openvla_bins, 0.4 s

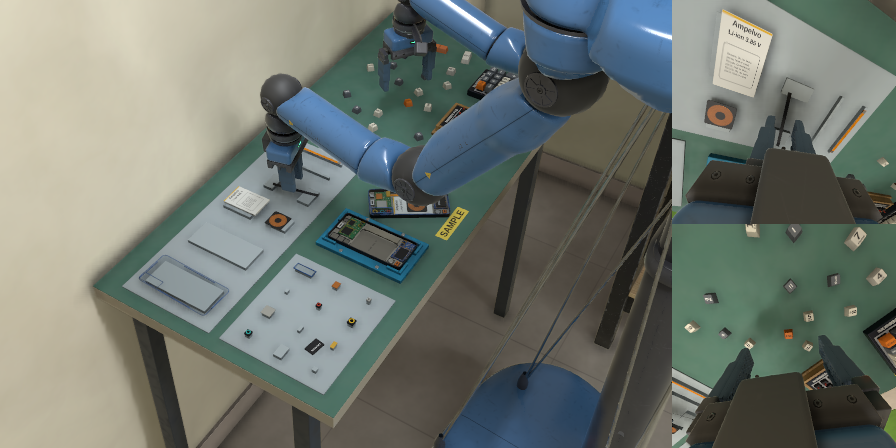R 152 -319 1958, 0 71 71, 92 -28 28, 94. L -87 -89 1774, 5 64 77, 34 -73 59, 26. Base. Camera 2128, 0 -71 -71

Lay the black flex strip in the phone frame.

128 128 128 128 128 128 255 131 128 128 112 122 134 70 128 128 128
